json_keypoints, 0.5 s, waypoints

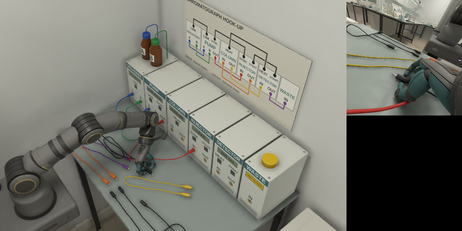R 480 -106 -1, 6 -47 -88, -99 -13 0, 11, tips 14 23 90, 15 56 91, 6 36 62. Base. Camera 21 -898 1163, 44 59 -68, 80 -61 -1
{"arm": {"points": [472.3, -50.3, 104.5, 495.2, -104.3, -1.3, 464.5, -108.2, -1.5], "thumb": [14.5, 22.7, 90.4], "index": [14.5, 56.1, 91.4], "middle": [5.6, 36.3, 62.1]}, "base": [0.0, 0.0, 0.000]}

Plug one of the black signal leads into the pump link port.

{"arm": {"points": [472.4, -50.2, 104.3, 491.0, -104.9, -1.5, 468.6, -107.7, -1.6], "thumb": [14.5, 27.7, 90.4], "index": [15.7, 47.9, 91.5], "middle": [5.6, 36.6, 61.7]}, "base": [0.0, 0.1, 0.000]}
